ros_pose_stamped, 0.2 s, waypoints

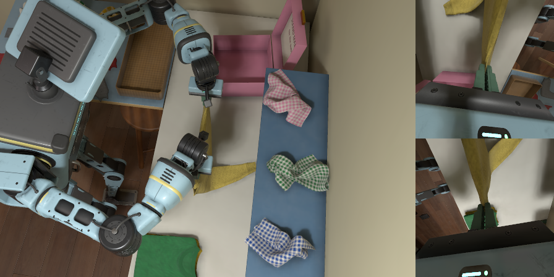R 502 -99 1060, 0 1 -100, 100 1 0, 4. L 502 180 1058, 2 0 -100, -100 1 -2, 4. Base. Camera 623 -610 2399, -7 43 -90, 99 13 -1
right_pose: {position: {x: 0.5020, y: -0.0991, z: 1.0595}, orientation: {x: -0.705, y: -0.709, z: -0.002, w: 0.002}}
right_gripper: {position: 0.0040}
left_pose: {position: {x: 0.5015, y: 0.1805, z: 1.0584}, orientation: {x: -0.705, y: 0.710, z: -0.005, w: 0.007}}
left_gripper: {position: 0.0036}
base: {forward: 0.0000, left: 0.0000, turn_left: 0.000}

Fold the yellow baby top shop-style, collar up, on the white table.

right_pose: {position: {x: 0.4891, y: -0.0988, z: 1.0825}, orientation: {x: -0.707, y: -0.708, z: -0.001, w: 0.003}}
right_gripper: {position: 0.0010}
left_pose: {position: {x: 0.4906, y: 0.1817, z: 1.0814}, orientation: {x: -0.704, y: 0.710, z: -0.003, w: 0.007}}
left_gripper: {position: 0.0001}
base: {forward: 0.0001, left: -0.0002, turn_left: 0.000}
